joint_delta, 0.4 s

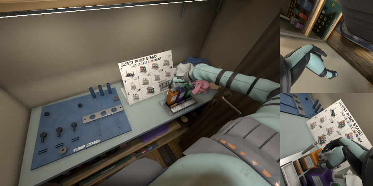R joints -11 82 -2 99 103 -48 -6, 381 -496 978, -1 -1 -100, 94 33 -1, 40, tips 13 13 104, 20 66 105, 5 66 105. L joints -38 8 -3 86 10 -45 1, 24 325 612, -48 23 -85, -86 5 50, 39, tips 13 -4 104, 12 -75 105, 6 -36 62. Torso joints 353. Base. Head -31 46. Camera 74 -43 1483, 57 -36 -74, -52 -85 2

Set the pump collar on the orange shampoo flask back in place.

R719411430272850052028501t500499500i500500500m500500500 L500501500500501499500501i500500500m500500500 B500500500
